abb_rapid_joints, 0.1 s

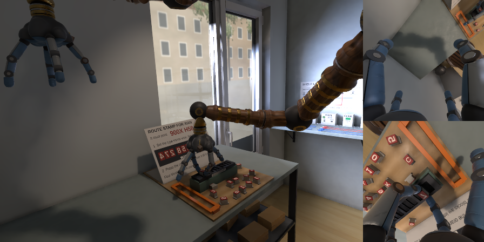R joints 44 49 -83 100 50 -102 49, 649 -160 90, -1 0 -100, 100 -1 -1, 26, tips 0 -23 179, 139 0 163, 0 23 179, -139 0 162. L joints -31 108 84 80 -106 -98 40, 763 340 534, 0 0 -100, 0 -100 0, 195, tips 0 110 179, 110 0 179, 0 -110 179, -110 0 179. Torso joints 452. Base. Camera 43 412 483, 78 -60 -18, -62 -78 -8
T_ROB_R: MoveAbsJ [44.2,48.7,-83.1,100.0,49.8,-101.6,49.4], vmax, fine, tool0;
T_ROB_R: g_MoveTo 26.2;
T_ROB_R: Set_thumb [0.0,-23.1,178.7];
T_ROB_R: Set_index [138.7,-0.1,162.8];
T_ROB_R: Set_middle [0.0,22.7,178.8];
T_ROB_R: Set_ring [-139.4,0.0,162.4];
T_ROB_L: MoveAbsJ [-31.4,107.6,84.4,79.5,-106.3,-98.3,39.8], vmax, fine, tool0;
T_ROB_L: g_MoveTo 195.4;
T_ROB_L: Set_thumb [0.0,109.7,178.9];
T_ROB_L: Set_index [109.8,0.0,178.8];
T_ROB_L: Set_middle [0.0,-109.8,178.8];
T_ROB_L: Set_ring [-109.8,0.0,178.8];
Set_torso [451.9];
Set_base [0.0,0.0,0.0];

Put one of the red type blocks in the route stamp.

T_ROB_R: g_MoveTo 29.6;
T_ROB_R: Set_thumb [0.0,-24.7,178.7];
T_ROB_R: Set_index [142.3,-0.1,160.1];
T_ROB_R: Set_middle [0.0,24.7,178.8];
T_ROB_R: Set_ring [-143.4,0.0,159.9];
